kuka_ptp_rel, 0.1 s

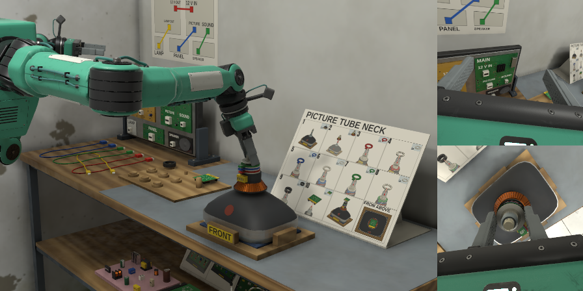R joints 55 91 -59 109 -105 72 47, 507 -579 205, 30 -14 -95, -43 -90 0, 44. L joints 21 17 15 136 -126 77 -11, 556 259 398, 85 -52 -10, -52 -85 -2, 110. Torso joints 652. Base. Camera -538 -1754 637, 61 76 -25, 78 -62 0

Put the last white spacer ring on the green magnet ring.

R: PTP_REL {A1 0.01, A2 0.03, A3 0.01, A4 0.03, A5 0.06, A6 0.03, A7 0.00}
R: GRIP(55.9)
